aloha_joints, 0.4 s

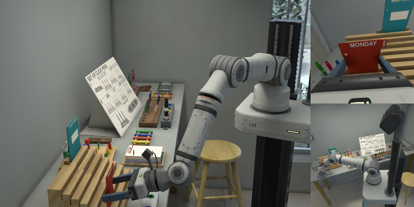R joints 11 74 67 75 -58 -39, 777 -329 873, 33 -90 -27, -94 -34 0, 96. Torso joints 554. Base. Camera 1723 303 1531, -85 -43 -32, -45 89 0
[0.195, 1.289, 1.177, 1.313, -1.021, -0.678, 0.88, 0.554, 0.000, 0.000, 0.000]

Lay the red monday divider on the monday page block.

[0.192, 1.288, 1.179, 1.316, -1.022, -0.678, 0.84, 0.554, 0.000, 0.000, 0.000]
